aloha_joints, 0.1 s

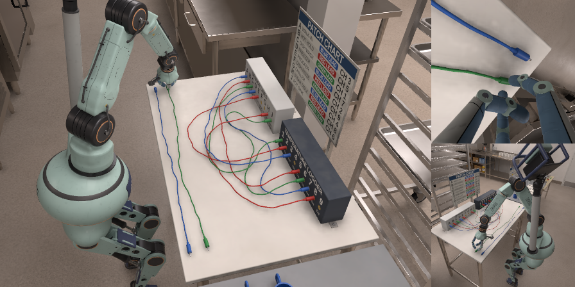R joints -47 22 116 31 19 -72, 273 423 26, 0 42 -91, 0 91 42, 29, tips 0 28 102, 17 10 147, -17 9 146. Torso joints 222. Base. Camera 131 -1050 1037, 18 71 -68, 97 -24 0
[-0.823, 0.382, 2.033, 0.542, 0.334, -1.263, 0.20, 0.000, 0.028, 0.102, 0.017, 0.010, 0.147, -0.017, 0.009, 0.146, 0.222, 0.000, 0.000, 0.000]

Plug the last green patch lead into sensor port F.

[-0.824, 0.394, 2.035, 0.557, 0.322, -1.278, 0.20, 0.000, 0.028, 0.102, 0.017, 0.010, 0.147, -0.017, 0.009, 0.146, 0.222, 0.000, 0.000, 0.000]
